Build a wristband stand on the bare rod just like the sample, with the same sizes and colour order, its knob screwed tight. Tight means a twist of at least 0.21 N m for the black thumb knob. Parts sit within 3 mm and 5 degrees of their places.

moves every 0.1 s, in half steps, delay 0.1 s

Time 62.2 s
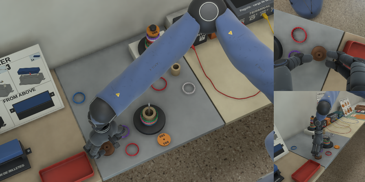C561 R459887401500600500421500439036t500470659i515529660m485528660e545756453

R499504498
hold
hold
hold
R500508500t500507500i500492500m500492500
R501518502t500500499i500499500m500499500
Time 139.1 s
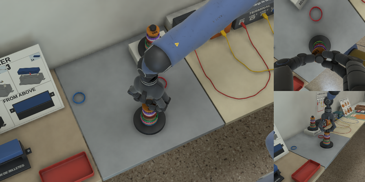C561 R500861432500600500587500450016t500477659i515516659m485517660e593730471

R501498497500596500500
R503498496500598500500e501526517
R503498496500598500500
R501498497499598498500e499526516
R501498497499596498500
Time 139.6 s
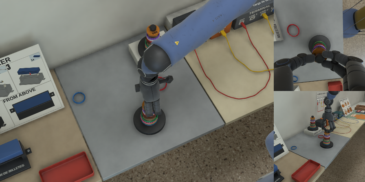C561 R500861432500600500514500401016t500478659i515516659m485517660e594737475

R503498496500596500500e501524515
R501498497500596500500
R501498497498596501500e502524514
R501498497498598501500
R500498496500598500500
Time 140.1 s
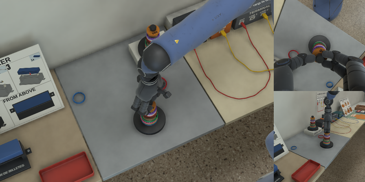C561 R500861432500600500432500427016t500478659i515517660m485517660e594742479

R500500496499596498500e496524511
R500498496499596498500
R500498496500598500500e502522513
R499498498500596500500
R499498498500596500500e502522513
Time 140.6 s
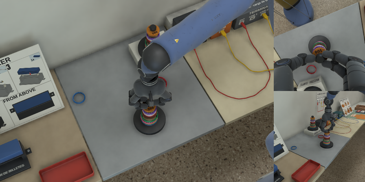C561 R500861432500600500400500507016t500478659i515517660m485517660e593748481

R499498498500574500500
R499498498500536500500
hold
hold
R499498498500496500500t500505497i500496498m500496498e503490496
